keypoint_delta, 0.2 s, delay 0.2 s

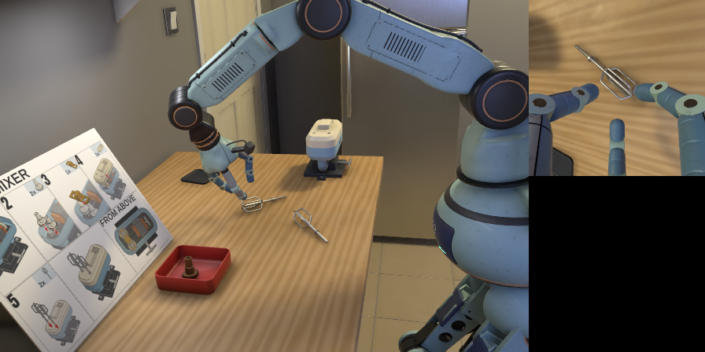R -92 476 1126, 38 88 29, -71 48 -52, 44, tips 0 -30 147, 26 15 147, -26 15 146. Base. Camera 550, -3 37 93, 100 7 0

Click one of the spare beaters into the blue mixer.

R508520508504498501498502495t500499499i500500500m500500501 B500500500
